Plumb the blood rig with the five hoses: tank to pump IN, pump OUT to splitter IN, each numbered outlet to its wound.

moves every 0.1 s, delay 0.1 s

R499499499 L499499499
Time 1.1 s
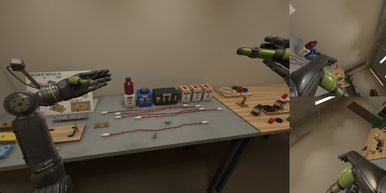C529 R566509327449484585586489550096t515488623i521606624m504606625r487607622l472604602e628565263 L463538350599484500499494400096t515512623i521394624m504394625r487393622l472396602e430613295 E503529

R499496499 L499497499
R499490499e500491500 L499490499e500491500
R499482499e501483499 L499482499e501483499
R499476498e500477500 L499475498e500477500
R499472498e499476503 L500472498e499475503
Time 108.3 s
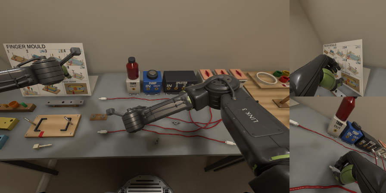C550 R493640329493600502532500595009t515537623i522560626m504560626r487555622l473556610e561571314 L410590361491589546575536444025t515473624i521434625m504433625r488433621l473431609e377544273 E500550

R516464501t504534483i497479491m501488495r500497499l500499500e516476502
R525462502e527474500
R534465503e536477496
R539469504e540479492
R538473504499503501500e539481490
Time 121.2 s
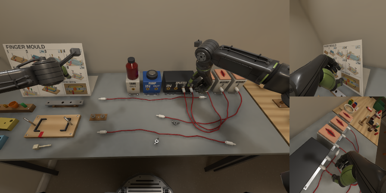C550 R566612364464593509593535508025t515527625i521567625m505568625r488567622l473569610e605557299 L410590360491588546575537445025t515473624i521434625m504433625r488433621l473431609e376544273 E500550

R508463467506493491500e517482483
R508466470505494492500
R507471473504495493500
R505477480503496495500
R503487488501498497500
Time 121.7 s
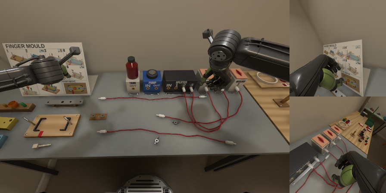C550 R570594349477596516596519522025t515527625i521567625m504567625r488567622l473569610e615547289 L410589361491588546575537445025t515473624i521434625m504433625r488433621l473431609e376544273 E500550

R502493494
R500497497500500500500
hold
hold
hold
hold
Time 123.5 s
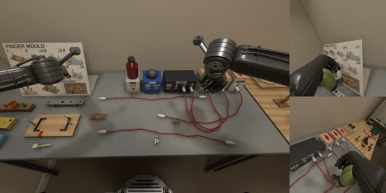C550 R563596345480597512590514541025t515527625i521567625m504567625r488567622l473569610e615547289 L410589361491588546575537445025t515473624i521434625m504433625r488433621l473431609e376544273 E500550

R474513493501483497500e491501510
R474514493501483497500
R475515493500483497500
R475513493501482497500
R474513493501483497500
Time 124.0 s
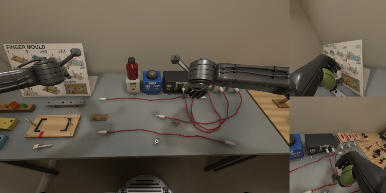C550 R548606341483598507573508568025t515527625i521567625m504567625r488567622l473569610e610550295 L410590361491588546575537445025t515473624i521434625m504433625r488433621l473431609e377544273 E500550

R474514493501483497500
R475514493500483497500e486502511
R477515494500483497500
R478516495501483497500
R480520494501483497500
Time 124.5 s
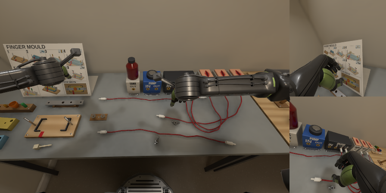C550 R534614338488599503547503588025t515527625i521567625m504567625r488567622l473569610e603553301 L410590361491588546575537445025t515473624i521434625m504433625r488433621l473431609e377544273 E500550

R483521495501484497500
R486521496501487498500
R489518496500490499500
R492514496500493499500
R495508498
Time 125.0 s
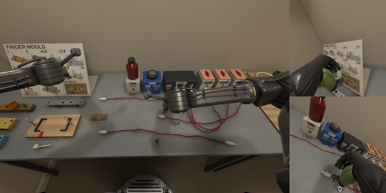C550 R526625336493600501524500597025t515527625i521567625m504567625r488567622l473569610e598559304 L410590361491588546575537445025t515473624i521434625m504433625r488433621l473431609e377544273 E500550

R499503499
R501500499500500500500
hold
R501499499
R501500499
R501503499
R500508500500499500500e499502501
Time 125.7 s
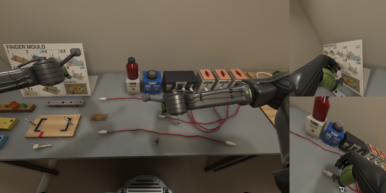C550 R525627336493600502522500598025t515527625i521567625m504567625r488567622l473569610e597560304 L410590361491588546575537445025t515473624i521434625m504433625r488433621l473431609e377544273 E500550

R500516500e497507501
R500521500500499501500e497511500
R500521500500499501500
R500519500
R500513499
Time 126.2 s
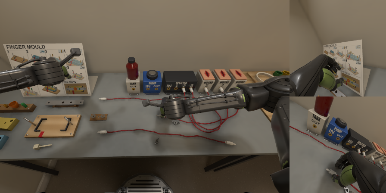C550 R525636337493600501520500598025t515527625i521567625m504567625r488567622l473569610e596564305 L410590361491588546575537445025t515473624i521434625m504433625r488433621l473431609e377544273 E500550

R501507499
R501502499
R501500499
hold
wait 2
R502500499t500506500i500496500m500495500r500495500l500494500
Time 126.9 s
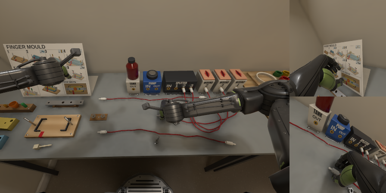C550 R525641337492600501520500598025t515527625i521567625m504567625r488567622l473569610e595567304 L410590361491588546575537445025t515473624i521434625m504433625r488433621l473431609e377544273 E500550

R503502498
R502505498i500496500m500495500r500495500l500494500
R501506498t500505500i500496500m500495500r500495500l500494500
R501505498t500505499i500496500m500496500r500495500l500494500
Rt500501499i500495500m500496500r500495500l500494499
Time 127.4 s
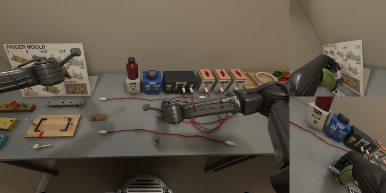C550 R525642337492600502520500598014t515533625i521561625m504561625r488560622l472560610e596568304 L410590361491588546575537445025t515473624i521434625m504433625r488433621l473431609e377544273 E500550

Rt500507498i500498499m500499500l500499499
Rt502521493i500491497m500497499
R501504497t504534485i499486494m500494497
Rt504536482i499483492m500492496
Ri499482492r500499500
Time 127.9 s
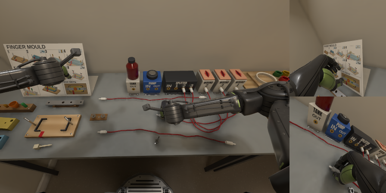C550 R525642337493600502520500598009t515536624i521560625m504560624r488556622l472558609e596568304 L410590361491588546575537445025t515473624i521434625m504433625r488433621l473431609e377544273 E500550

Rm500491497
Rt504533483l500499500
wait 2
R501498498
R501492498499501500500
R501482499500503501500e500489502
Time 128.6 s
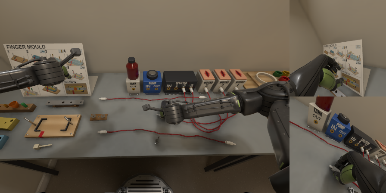C550 R525642337493600502520500598009t516537624i521561625m504561625r488556622l472557609e596568304 L410590361491588546575537445025t515473624i521434625m504433625r488433621l473431609e377544273 E500550

R500475500499505501500
R501474500498508502500
R503476501497512504500
R506480502496515504500
R509484502496516504500
